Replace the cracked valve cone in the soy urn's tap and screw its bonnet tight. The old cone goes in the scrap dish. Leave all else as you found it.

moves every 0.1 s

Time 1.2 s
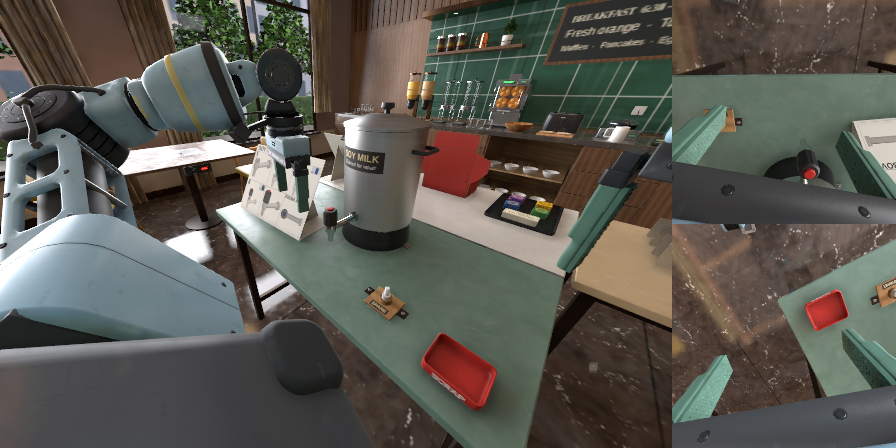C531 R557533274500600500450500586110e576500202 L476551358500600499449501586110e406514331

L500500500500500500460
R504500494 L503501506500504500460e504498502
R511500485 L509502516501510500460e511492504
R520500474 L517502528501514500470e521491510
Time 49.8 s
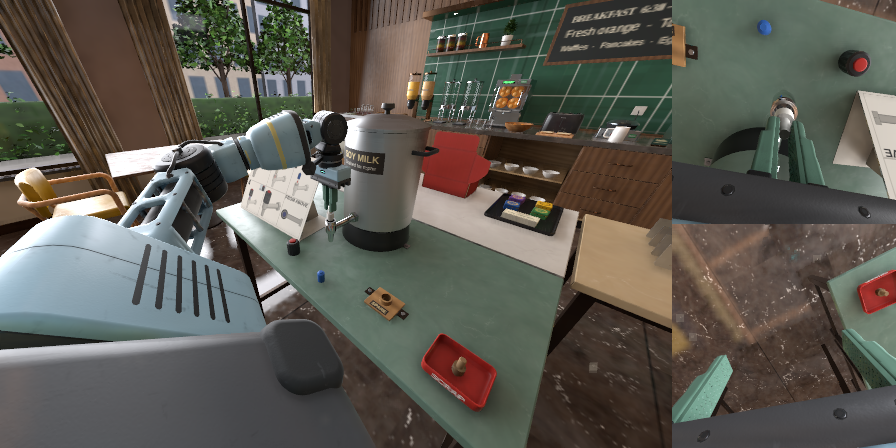C531 R581534242500600500450500586110e591506170 L495574392500600500431500572011e431535352

L500505500
L500505500
L500505500
L500505500
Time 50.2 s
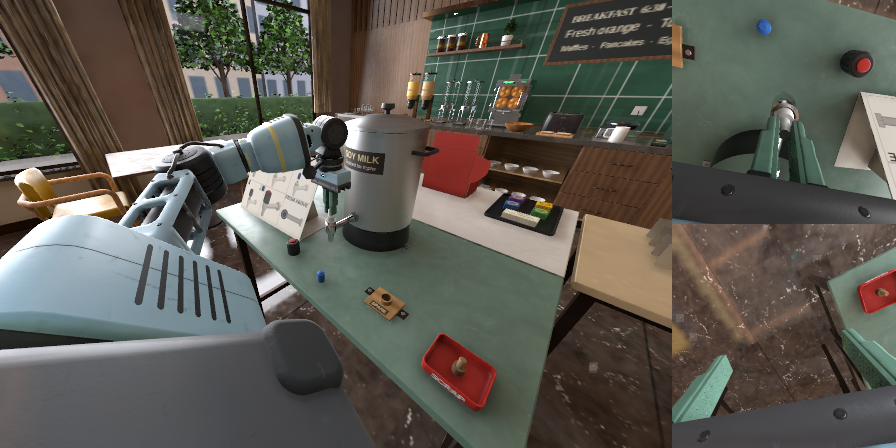C531 R581534242500600500450500586110e591506170 L495577392500600500431500572011e431536352

L500505500
L500505500
L500505500
L500506500
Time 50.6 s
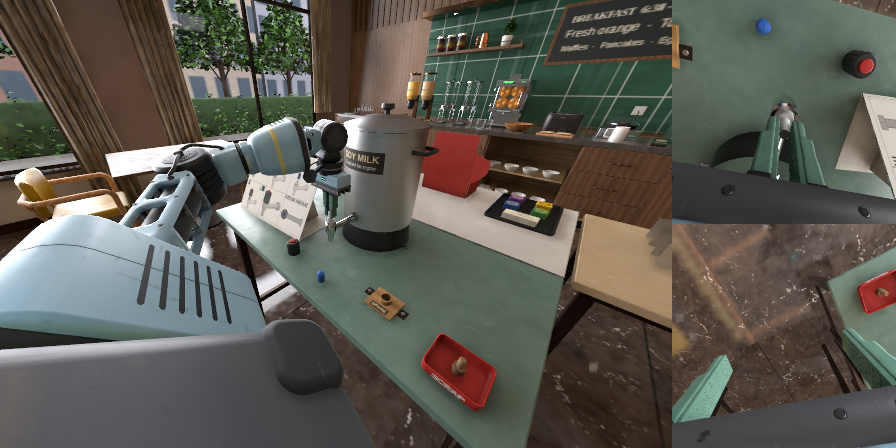C531 R581534242500600500450500586110e591506170 L495579392500600500431500572011e430537352

L500506500
L500505500
L500505500
L500505500
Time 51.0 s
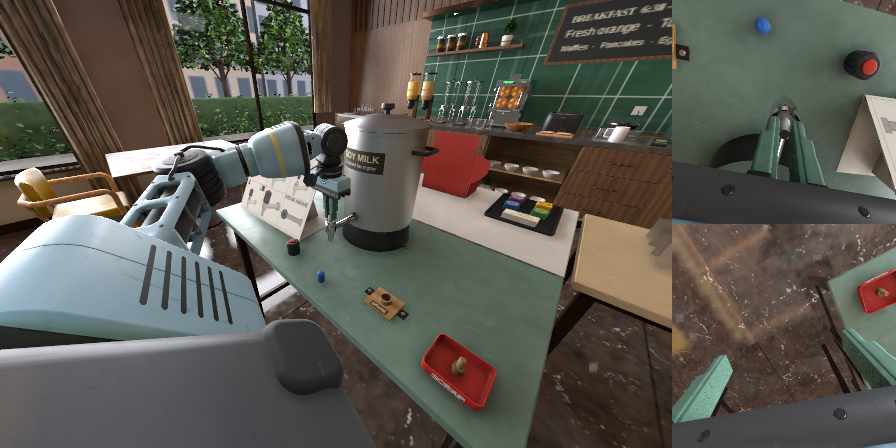C531 R581534242500600500450500586110e591506170 L495582392500600500431500572011e430537352

L500503500
hold
hold
L500502500500500500525
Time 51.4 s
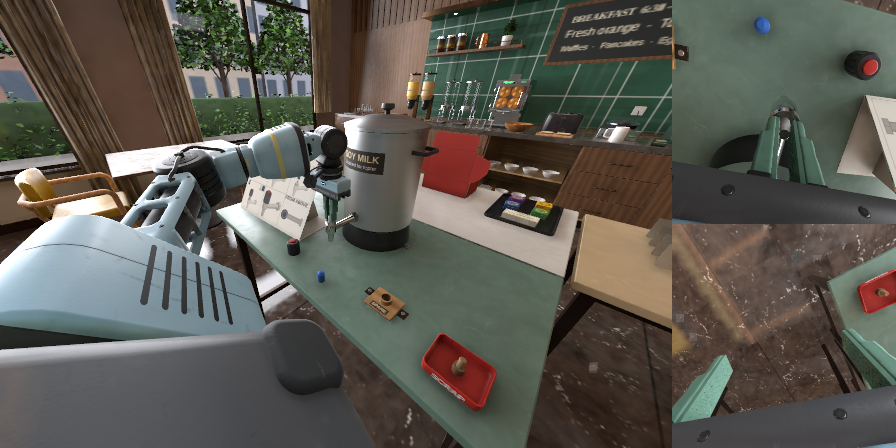C531 R581534242500600500450500586110e591506170 L495582392500600500431500572011e430537352

hold
hold
hold
L500494499500500500510
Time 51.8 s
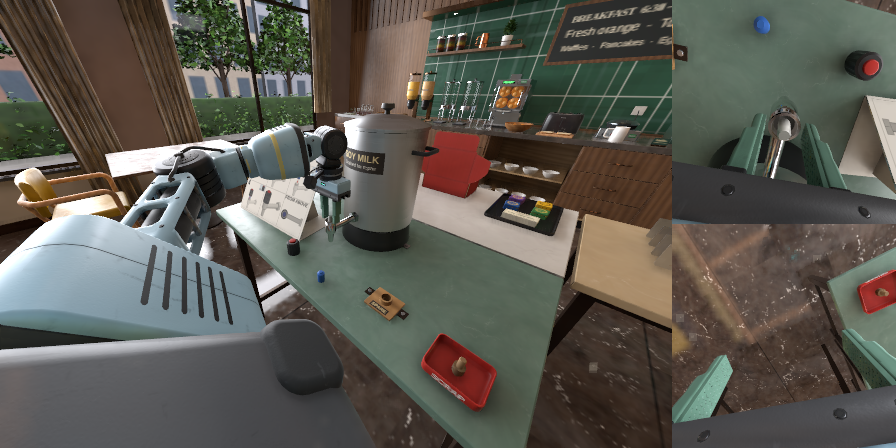C531 R581534242500600500450500586110e591506170 L495582392500600500431500572043e430537352

L499484498e502500501
L498479491
L494482479
L492488467
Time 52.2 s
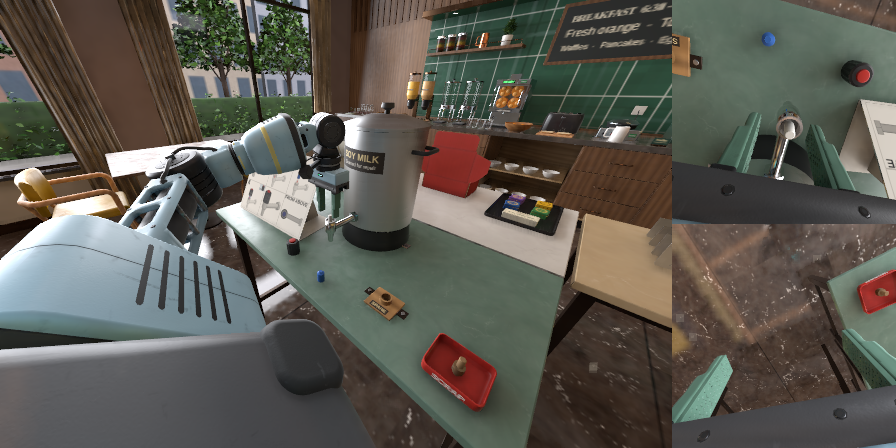C531 R581533242500600500450500586110e591506170 L493574386500600501431500572046e428538351

L489499458
L489512458
L490526465
L494537476
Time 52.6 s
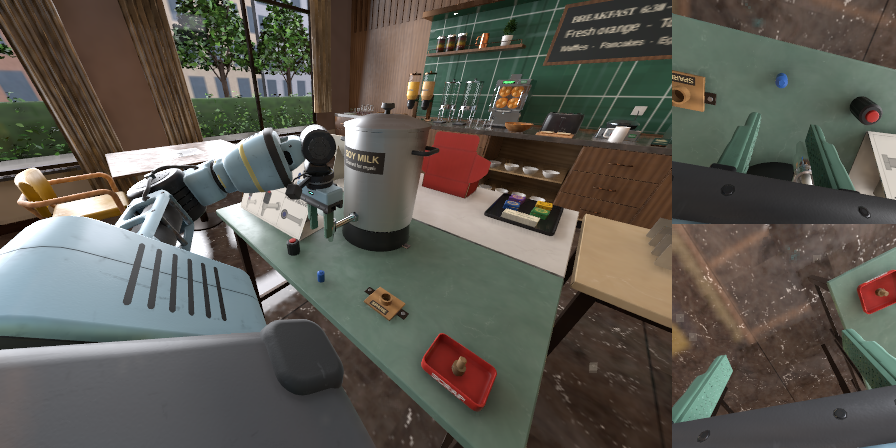C531 R581533242500600500450500586110e591506170 L489582369500600501431499572046e418546348

L497545488
L499544496
L499537499
L500528500
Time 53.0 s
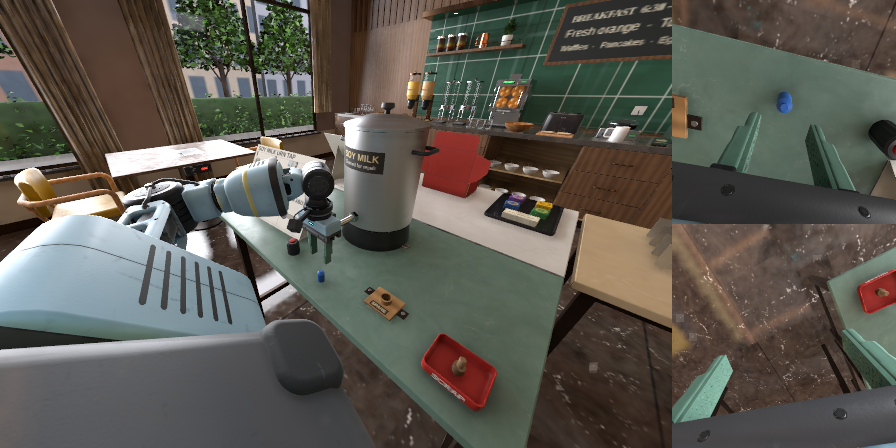C531 R581533242500600500450500586110e591506170 L488598367500600500431500572046e415551346

L500520500
L500511500
L500505500
hold
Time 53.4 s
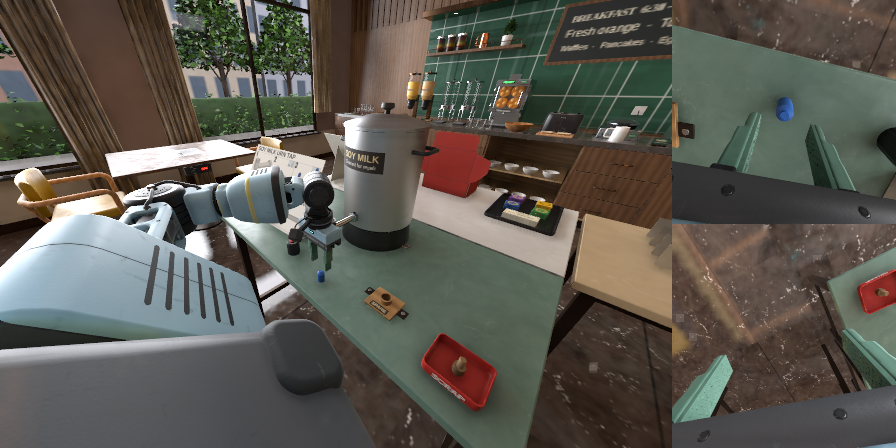C531 R581533242500600500450500586110e591506170 L488604367500600500430500572046e414552346

hold
hold
L500508500
L499518500
L499523500
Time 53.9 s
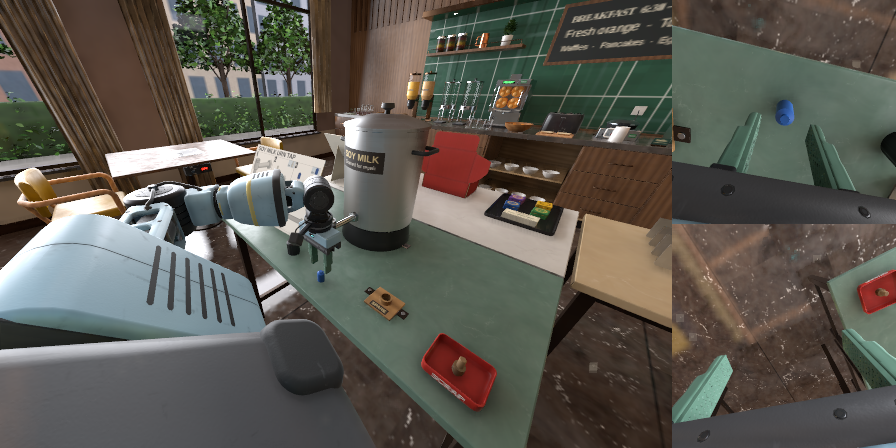C531 R581533242500600500450500586110e591506170 L488607367500600500430500572046e414552346

L500524500
L500519501
L500513501
L500507500
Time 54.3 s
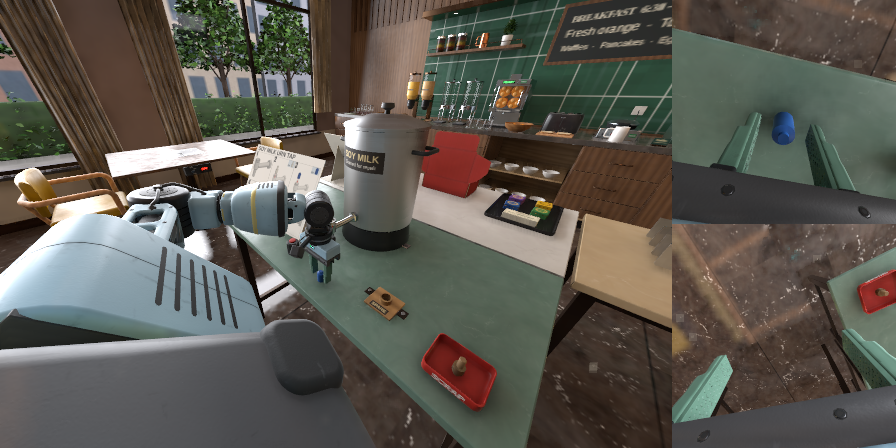C531 R581533242500600500450500586110e591506170 L488616367500600500430500572046e415552346

hold
hold
L500500500500500500462
hold
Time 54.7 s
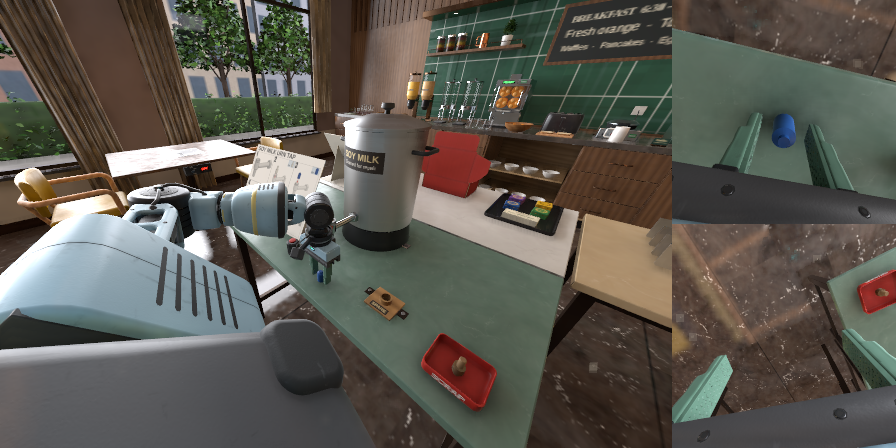C531 R581533242500600500450500586110e591506170 L488616367500600500430500572036e415552346

hold
hold
hold
hold
L500489500
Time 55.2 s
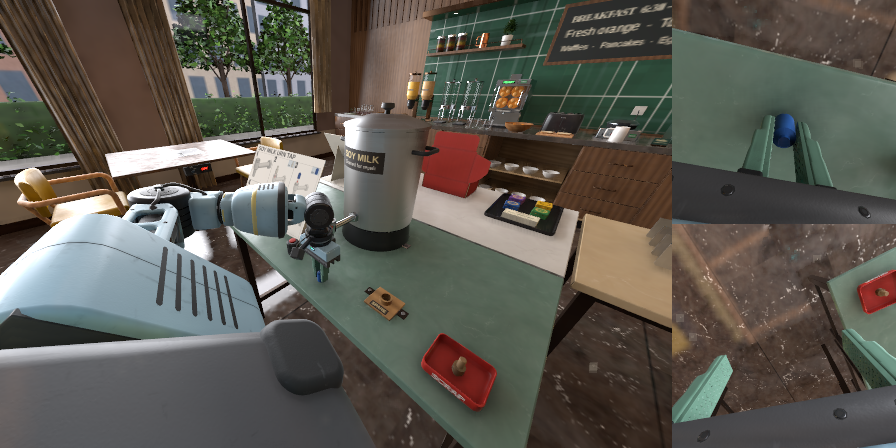C531 R581533242500600500450500586110e591506170 L488616367500600500430500572020e415552346

L500477499
L501465499
L500456500
L500450500
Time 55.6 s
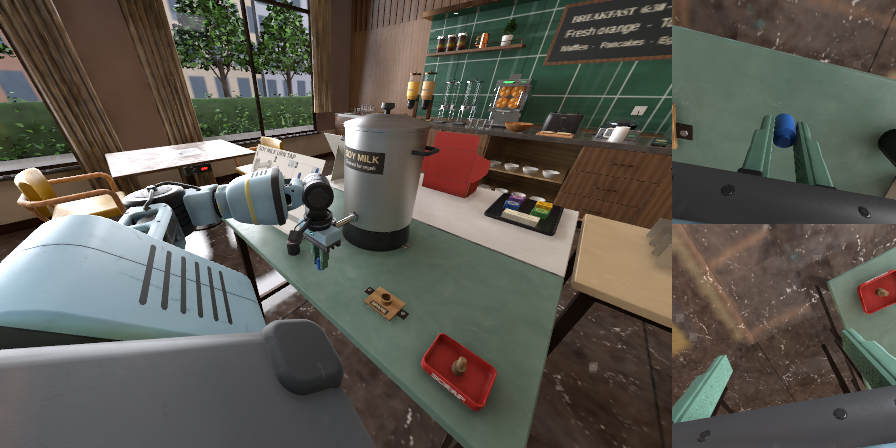C531 R581533242500600500450500586110e591506170 L488602367501600500431500572020e414552346

L500449500
L501450503
L502452507
L505458516
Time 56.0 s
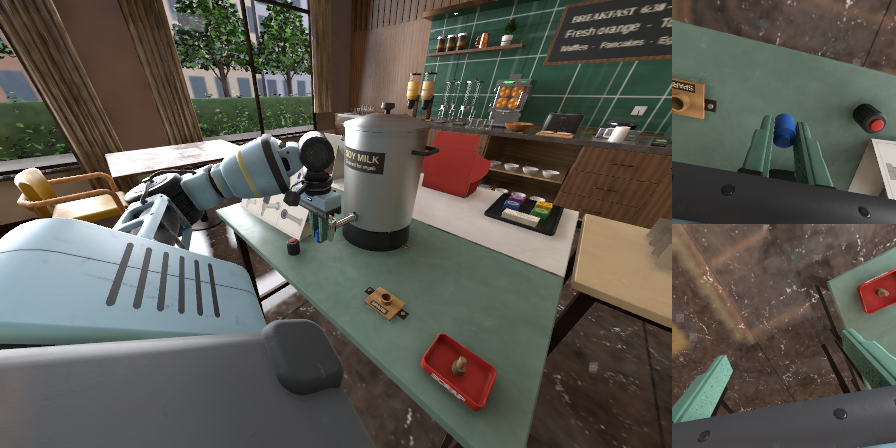C531 R581533242500600500450500586110e591506170 L489580369500600500431500572020e418547348

L507466526
L509480535e520479507
L511492541e523482507
L511502538e523488507
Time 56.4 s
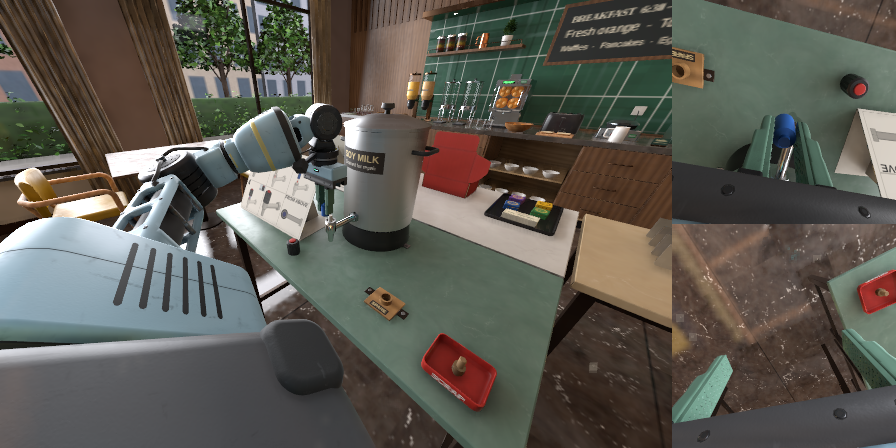C531 R581533242500600500450500586110e591506170 L492570383500600499431500572020e427537351

L508507530
L504511519
L502511509
L501507502
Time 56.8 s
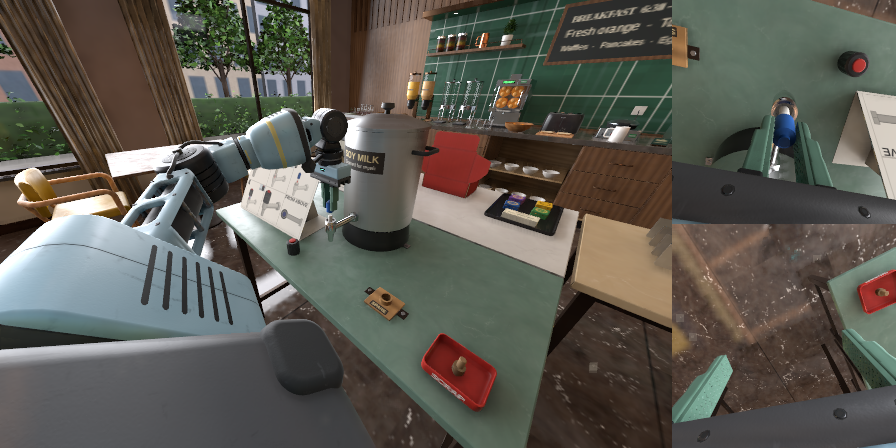C531 R581533242500600500450500586110e591506170 L495573392500600500431500572020e431536352

L500503500500500500500
hold
hold
hold
L500502500
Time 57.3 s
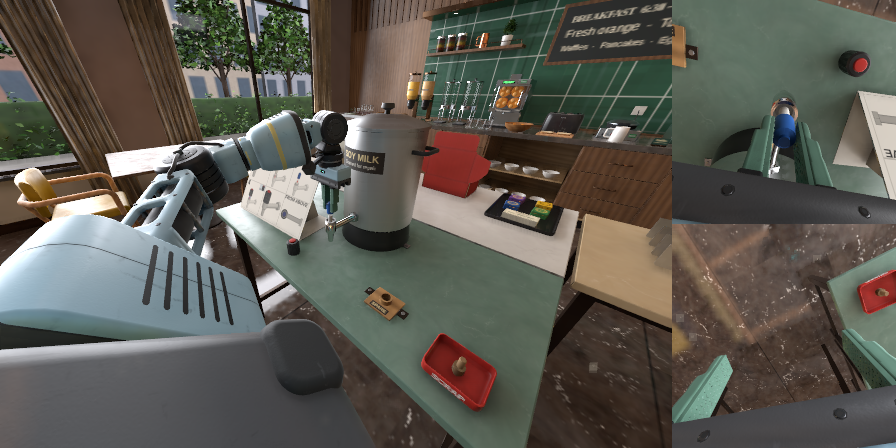C531 R581533242500600500450500586110e591506170 L495574392500600500431500572020e431536352

L501503500
L501504500
L500504500
L500505500
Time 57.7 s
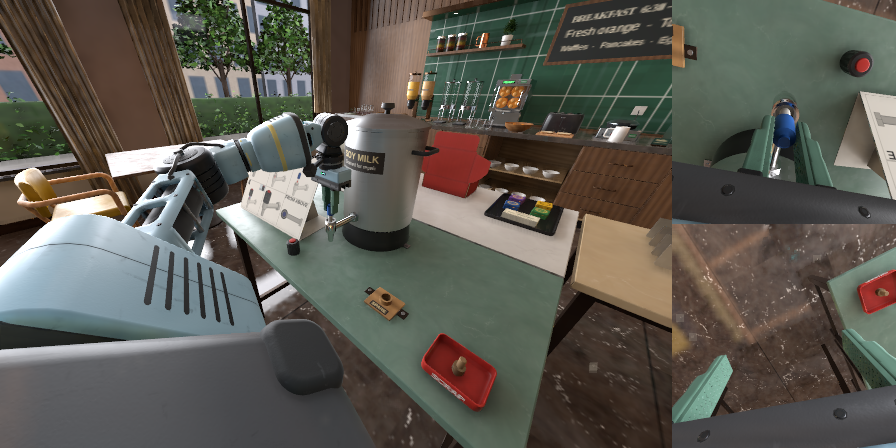C531 R581533242500600500450500586110e591506170 L495576392500600500431500572020e431536352

L500505500
L500505500
L500505500
L500505500
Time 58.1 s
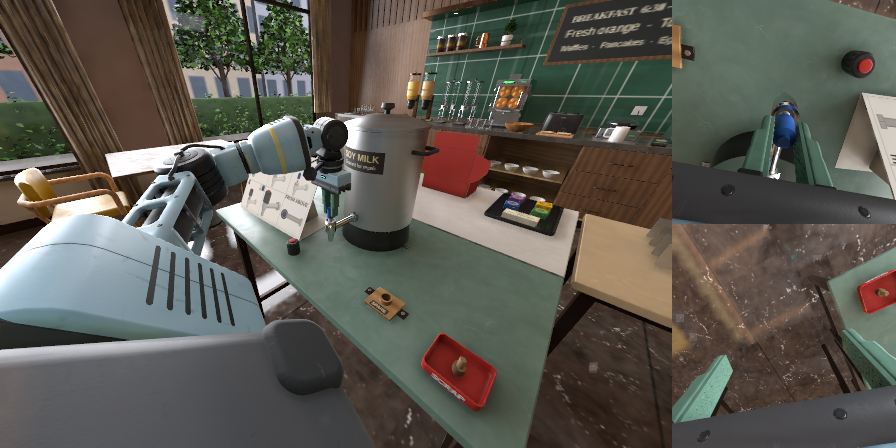C531 R581533242500600500450500586110e591506170 L495578392500600500431500572020e431537352

L500505500
L500505500
L500504501
L500504501
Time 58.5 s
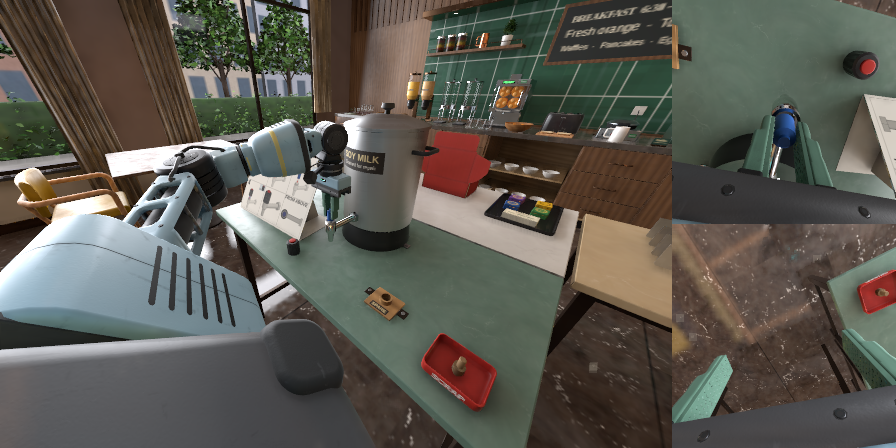C531 R581533242500600500450500586110e591506170 L495580392500600500431500572020e430537352

L500505500
L500505499
L500505500
hold
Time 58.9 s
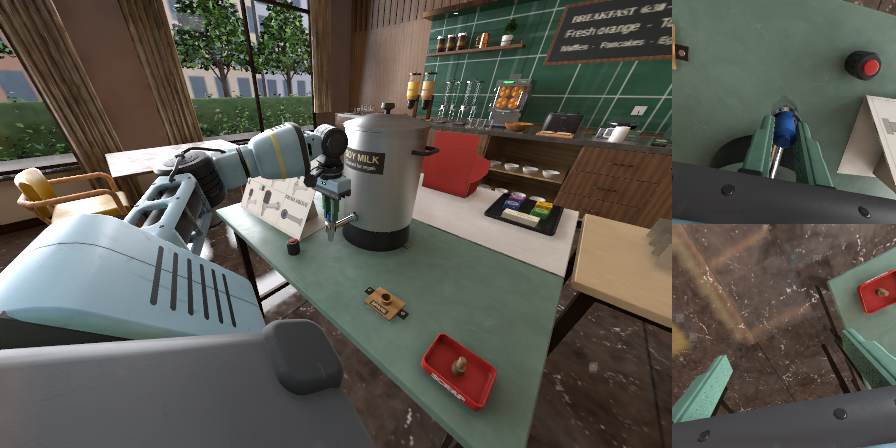C531 R581533242500600500450500586110e591506170 L495582392500600500430500572020e430538352

hold
hold
L500502500500500500520
hold
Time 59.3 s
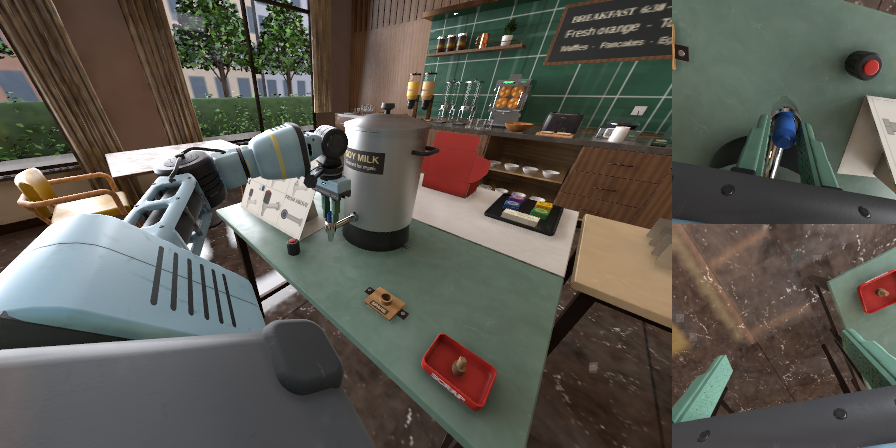C531 R581533242500600500450500586110e591506170 L495582392500600500430500572027e430538352

hold
hold
L500494500500500500526
L500485500
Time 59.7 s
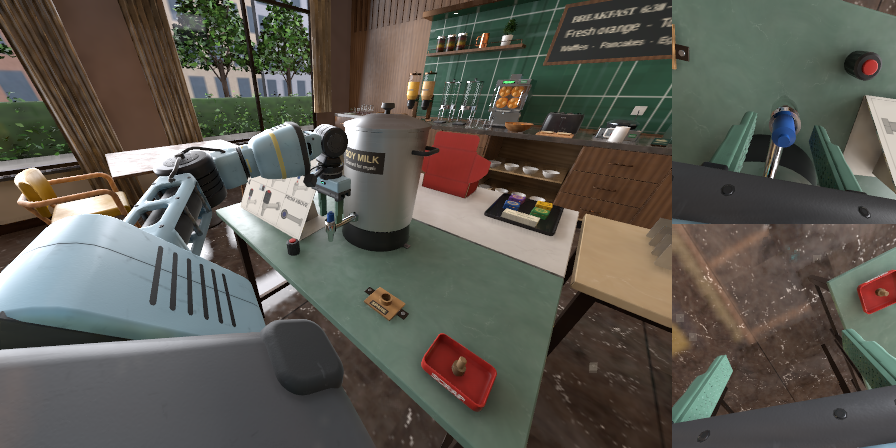C531 R581533242500600500450500586110e591506170 L495581392500600500430500572061e430538352

L497478501500496500500
L491475502500488500500
L479479505500482500500
L465487509500481500500
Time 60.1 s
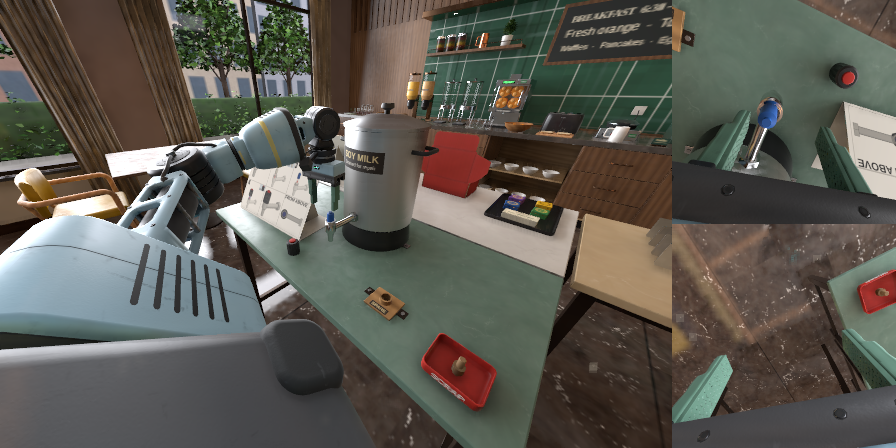C531 R581534242500600500450500586110e590506170 L488571394500600500418500557066e429537351

L456498511500481500500
L454507511500481500500
L458517510500481500500
L465529509500481501500
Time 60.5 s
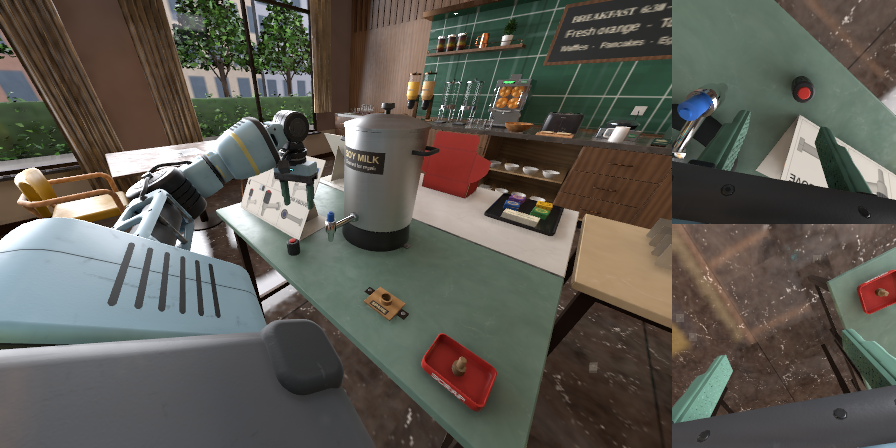C531 R581533242500600500450500586110e591506170 L471574398501600500406501534066e418545348

L474538507500481501500
L484541504500481500500
L492540502500481500500
L497534501500481500500
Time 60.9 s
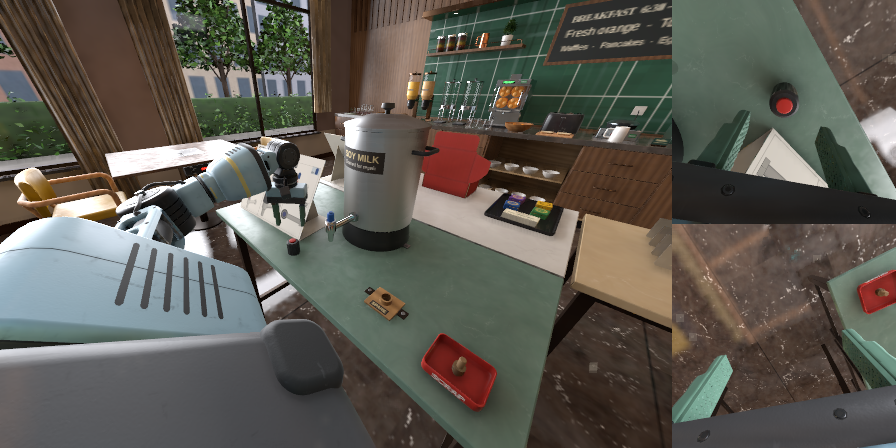C531 R581533242500600500450500586110e591506170 L463593400500600500400500502066e412553345

L500526500500481500500
L500518500500481500500
L500510500500486500500
L501504500501494500500
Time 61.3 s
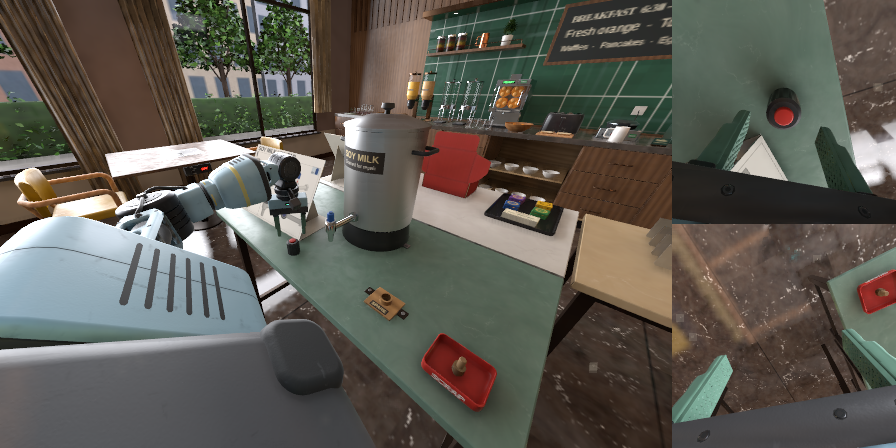C531 R581533242500600500450500586110e591506170 L463600400500600500402500478066e412555344

hold
L500500500500500500500
hold
L500504500500500500497
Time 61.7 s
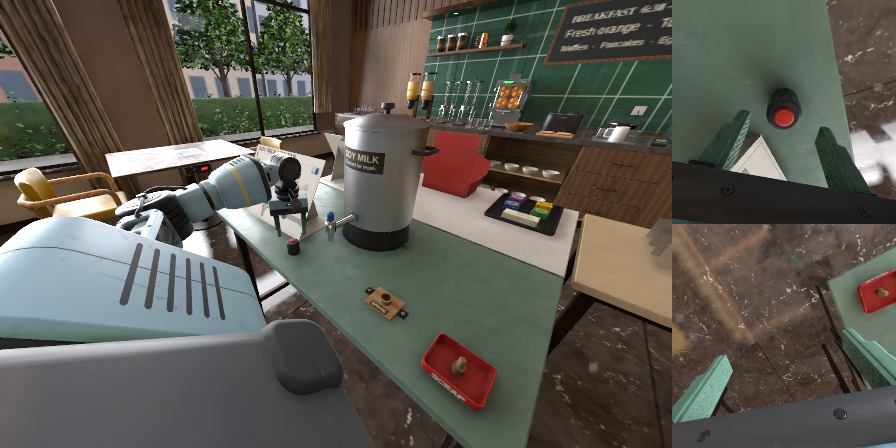C531 R581533242500600500450500586110e591506170 L463601400500600500403500478066e411555344

L500511501500500500497
L499519501e498499499
L499523501e498498499
L500525501
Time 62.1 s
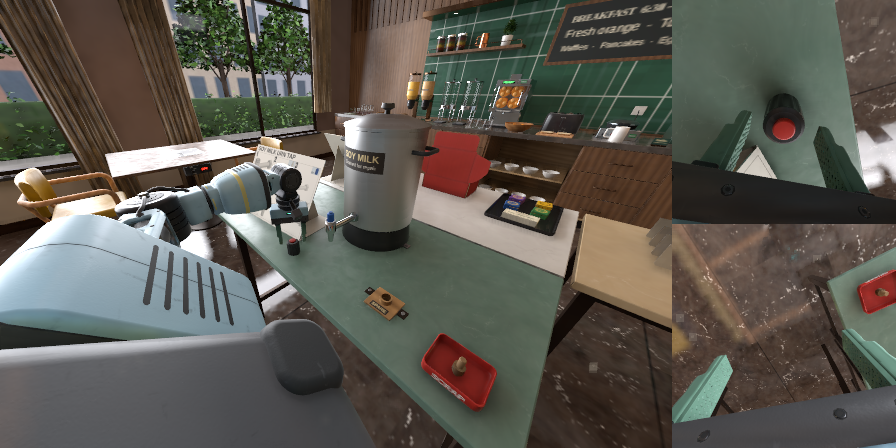C531 R581533242500600500450500586110e591506170 L463609400500600500403500477063e411555344

L500524500
L500520500
L500515500
L500509500
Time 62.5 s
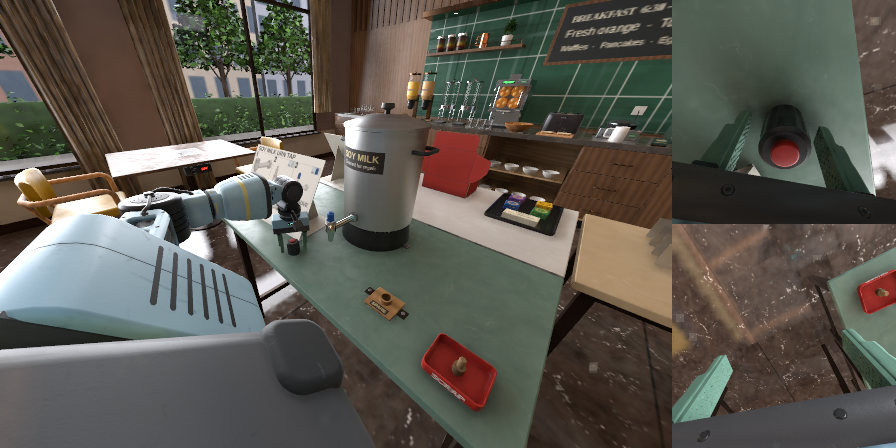C531 R581533242500600500450500586110e591506170 L463617400500600500403500478063e411555344

hold
hold
hold
L500500500500500500462
hold
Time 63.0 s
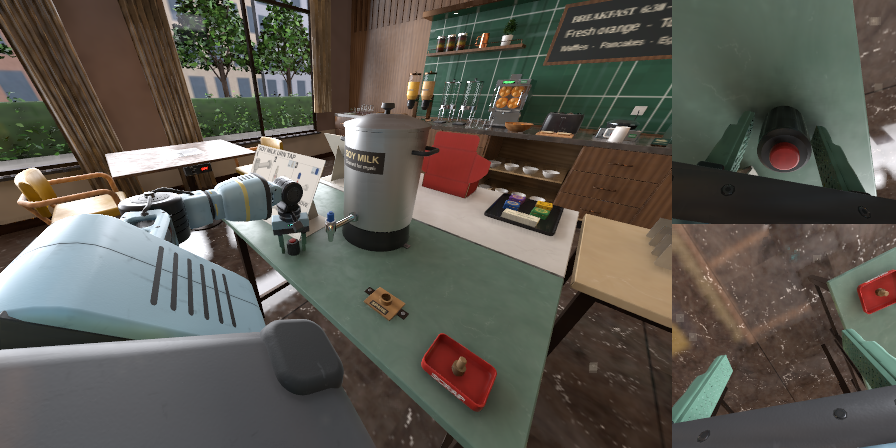C531 R581533242500600500450500586110e591506170 L463618400500600500403500477051e411555344

hold
hold
hold
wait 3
L500489500
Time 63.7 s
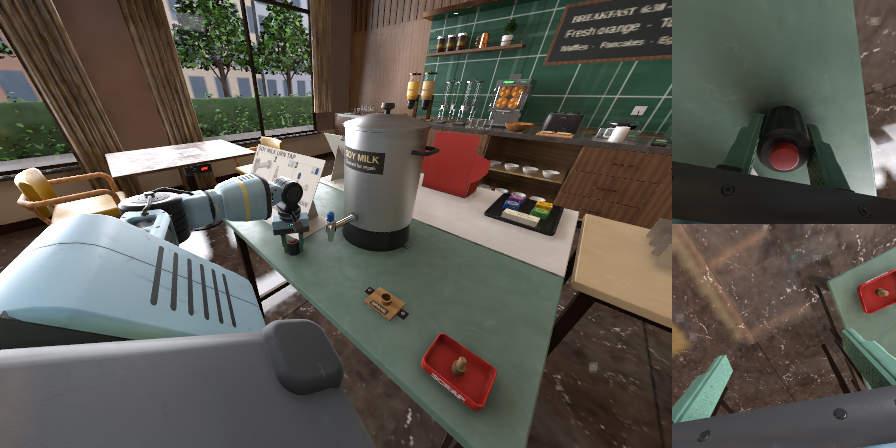C531 R581533242500600500450500586110e591506170 L463618400500600500403500477040e411555344

L500475500500499500500
L500461500500492500500
L501452500500485500500
L501448499500481500500
